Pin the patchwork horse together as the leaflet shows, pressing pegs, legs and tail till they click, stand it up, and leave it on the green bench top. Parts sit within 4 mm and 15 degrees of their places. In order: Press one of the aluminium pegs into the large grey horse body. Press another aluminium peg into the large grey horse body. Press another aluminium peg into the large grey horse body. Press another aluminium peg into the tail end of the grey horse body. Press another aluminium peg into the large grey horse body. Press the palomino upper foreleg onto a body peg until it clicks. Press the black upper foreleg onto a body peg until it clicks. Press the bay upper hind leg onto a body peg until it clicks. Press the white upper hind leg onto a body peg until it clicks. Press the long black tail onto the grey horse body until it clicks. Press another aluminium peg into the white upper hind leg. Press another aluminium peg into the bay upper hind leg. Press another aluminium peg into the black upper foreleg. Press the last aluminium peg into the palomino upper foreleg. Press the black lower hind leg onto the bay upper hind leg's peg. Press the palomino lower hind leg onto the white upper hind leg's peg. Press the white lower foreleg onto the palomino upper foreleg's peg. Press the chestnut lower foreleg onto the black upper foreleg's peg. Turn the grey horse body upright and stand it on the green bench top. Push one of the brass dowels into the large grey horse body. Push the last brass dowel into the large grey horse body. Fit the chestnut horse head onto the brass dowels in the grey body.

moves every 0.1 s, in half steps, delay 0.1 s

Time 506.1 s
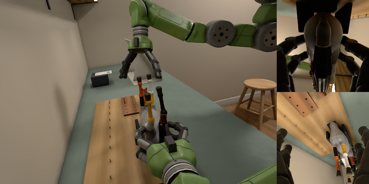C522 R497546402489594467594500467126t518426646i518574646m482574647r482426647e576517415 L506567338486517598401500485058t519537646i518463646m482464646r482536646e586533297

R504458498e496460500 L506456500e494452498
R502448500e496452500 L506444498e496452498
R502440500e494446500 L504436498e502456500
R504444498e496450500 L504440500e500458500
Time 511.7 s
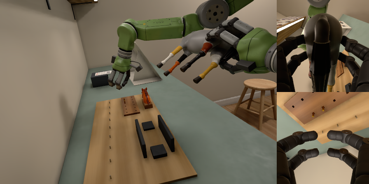C522 R469564427465593512466499406015t518484631i518515631m482515631r482485631e568499414 L555520362473495596548586518058t518537646i518463646m482464646r482536645e647524316

L509518541523494468500r500457485
L505524537525494468500
L504526528525494468500
L500530526522492470500
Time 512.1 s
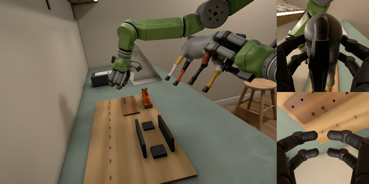C522 R469564426465593512466499406015t518484631i518515631m482515631r482485631e568499414 L557526369469492595568568528057t518537646i518464646m482465646r482536645e653524317

L496536526523492468500
L494540524523492468500
L496544522521494468500
L496550522521494468500
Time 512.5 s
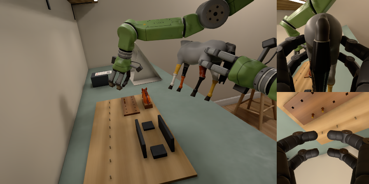C522 R469565426466593512466500406015t518484631i518515631m482515631r482485631e568499414 L555534375462487591580544540057t518537646i518464646m482464646r482536645e655524317

L494556524521494468500
L494566524521494468500
R502500498 L494568524520496472500
R502510498 L495560518516496477500
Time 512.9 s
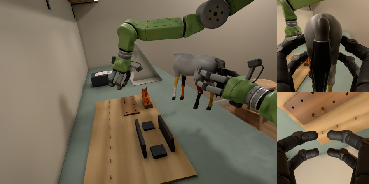C522 R469565426466593512466500406015t518484631i518515631m482515631r482485631e568499414 L553547380454484587586516548057t518537646i518464646m482464646r482536645e652524317

R502524500 L497542514511498483500
R504544500 L499528508507498487500
R504558498 L500516506505498492500
R504556498 L502510502502500496500
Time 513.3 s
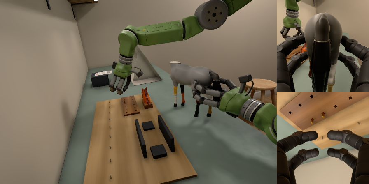C522 R469574426466593512466500406015t518484631i518515631m482515631r482485631e567500414 L552557383450483585586501550057t518537646i518464646m482464646r482536645e646524318

R502546498 L504506500
R502532498 L502506498
R504520498 L502508498
R504512500 L502506498
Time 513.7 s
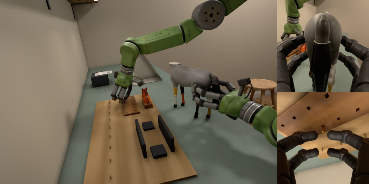C522 R469582426466593512466500406015t518484631i518515631m482515631r482485631e565500414 L552558383451483585587500550058t519537646i518464646m482465646r482536645e645524318

R502506500 L504506500
hold
hold
hold
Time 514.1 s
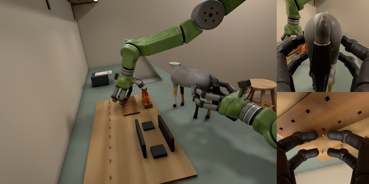C522 R469583426466593512466500406015t518484631i518515631m482515631r482485631e564500414 L552559383451482585586500550058t519537646i518464646m482465646r482536646e644524318

R502498498t500506500i500495500m500495500r500505500
hold
R502500498t500506500i500495500m500495500r500505500
R502500498t500504500i500495500m500495500r500505500
Rt500503500i500495500m500495500r500505500
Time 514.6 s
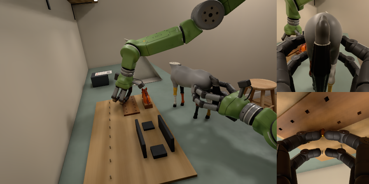C522 R469584426466593512466500406004t518490631i518511631m482511631r482489631e564500414 L552559383451482585586500550058t519537646i518464646m482465646r482536646e644524318

R502498498t500498500i500499500m500495500r500505500
Rt500500499i500498499m500499499r500501499
Rt500504497i500494496m500495496r500505496
Rt500508495i500489493m500490493r500510493
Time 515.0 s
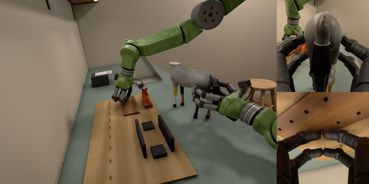C522 R469584426466593512466500406003t518490631i518509631m482507631r482493631e564500414 L552559383451482585586500550058t519537646i518464646m482465646r482536646e644524318

Rt500510494i500486491m500487491r500513491
hold
hold
R502492500i500486492
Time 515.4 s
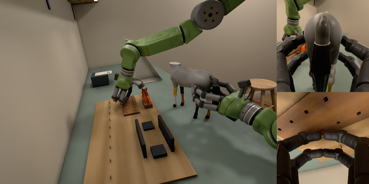C522 R469584426466593512466500406000t518492630i518508630m482506629r482494629e564500414 L552559383451482585586500550058t519537646i518464646m482465646r482536646e644524318

R502486500
R502478498
R504472498
R504472498
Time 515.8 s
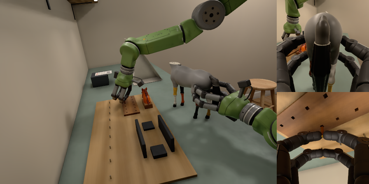C522 R469581426465593512467500406000t518492630i518508630m482506629r482494629e565500414 L552559383451482585586500550058t519537646i518464646m482465646r482536646e644524318

R502474500
R502482500
hold
hold
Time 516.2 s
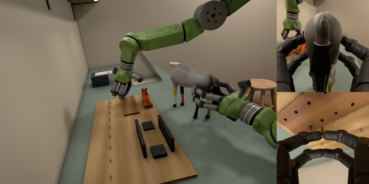C522 R469577426466593512466500406000t518492630i518508630m482506629r482494629e566500414 L552559383451482585586500550058t519537646i518464646m482465646r482536646e644524318

hold
R506482498
R512464497
R534452497
R559446495
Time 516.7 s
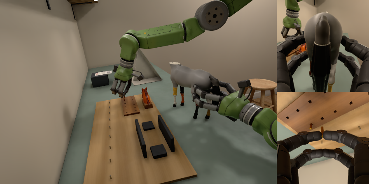C522 R470573426465593512467499406000t518492630i518508630m482506629r482494629e568501414 L552559383451482585587500550058t519537646i518464646m482465646r482536646e644524318

R577440492
R585436491e575512494 Le500500500
R587434491
R585434491
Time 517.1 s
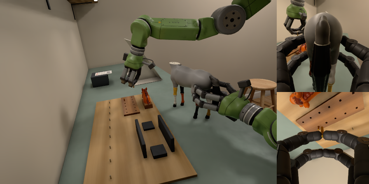C522 R485561424465593512467499406000t518492630i518508630m482506629r482494629e584506412 L552559383451482585587500550058t519537646i518464646m482465646r482536646e643524318

R585434489
R587434489
R587434491500500496500
R587434491
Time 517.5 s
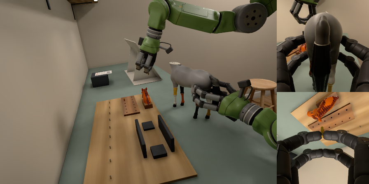C522 R503546422465593512467499406000t518492630i518508630m482506629r482494629e600507411 L552559383451482585586500550058t519537646i518464646m482465646r482536646e643524318

R585434491
R581438490
R561464493
R536496497
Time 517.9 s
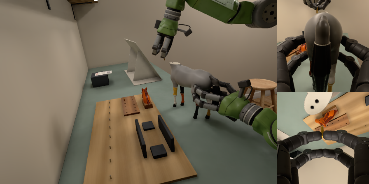C522 R521532420465593512467499406000t518492630i518508630m482506629r482494629e614504410 L552559383451482585587500550058t519537646i518464646m482465646r482536646e643524318

R516516499 Li500542486r500457484
R506520500
R502514500
R502508500
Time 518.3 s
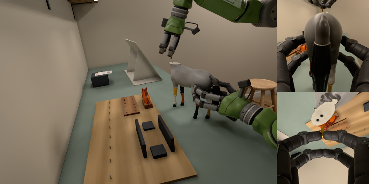C522 R526534420466593512466500406000t518492630i518508630m482506629r482494629e618504410 L552559383451482585586500550058t519537646i518464646m482465646r482536646e643524318

hold
hold
R502500500
hold
R504500500
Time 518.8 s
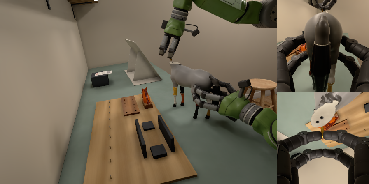C522 R525535420466593512466500406000t518492630i518508630m482506629r482494629e618505410 L552559383451482585586500550058t519537646i518464646m482465646r482536646e643524318

R510504505
R515508509
R511508509
R506506504
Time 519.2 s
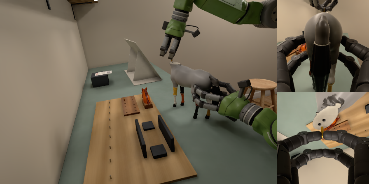C522 R527536421466593512466500406000t518492630i518508630m482506629r482494629e620505410 L552559383451482585587500550058t519537646i518464646m482465646r482536646e643524318

R502504500
R502504498
R502504498
R502502500
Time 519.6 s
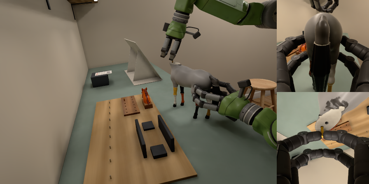C522 R527538422466593512466500406000t518492630i518508630m482506629r482494629e620506410 L552559383451482585586500550058t519537646i518464646m482465646r482536646e643524318

R502504500
R502504500 L502500500
hold
hold
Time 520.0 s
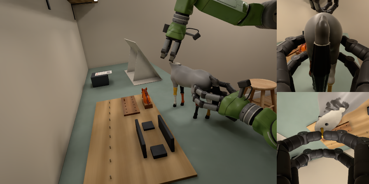C522 R527539422466593512467500406000t518492630i518508630m482506629r482494629e621506410 L552559383451482585586500550058t519537646i518464646m482465646r482536646e643524318

hold
R504500500 Li501542486r501457483
R504502500
R502504500
R502504500
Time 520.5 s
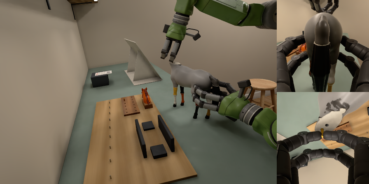C522 R527539422466593512466500406000t518492630i518508630m482506629r482494629e621506410 L552559383451482585587500550058t519537646i518464646m482465646r482536646e643524318

R502504500
R502502500
hold
hold
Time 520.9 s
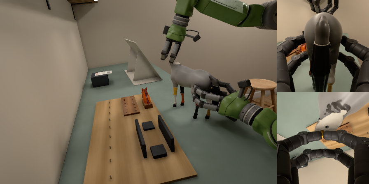C522 R527540422466593512466500406000t518492630i518508630m482506629r482494629e621507410 L552559383451482585587500550058t519537646i518464646m482465646r482536646e643524318

Rt500504498i500493496m500494497r500506497
Rt500499500i500499500m500499500r500501500
Ri500501500m500501500r500499500
Rt500498500i500502500m500502500r500498500
Rt500498499i500502499m500502499r500498499
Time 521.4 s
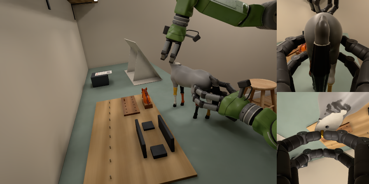C522 R527540422466593512466500406002t518490631i518508631m482507630r482493630e621507410 L552559383451482585587500550058t519537646i518464646m482465646r482536646e643524318

Rt500497500i500503500m500503500r500497500
Rt500495500i500506500m500507501r500493501
hold
Rm500505501r500495501
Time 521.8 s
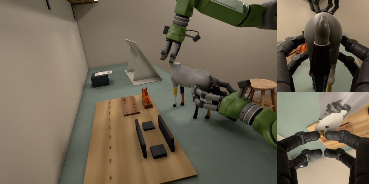C522 R527540422466593512466500406008t518487630i518512630m482510630r482490630e621507410 L552559383451482585587500550058t519537646i518464646m482465646r482536646e643524318

Rm500503500
hold
Rm500501500r500499500
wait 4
R502490500
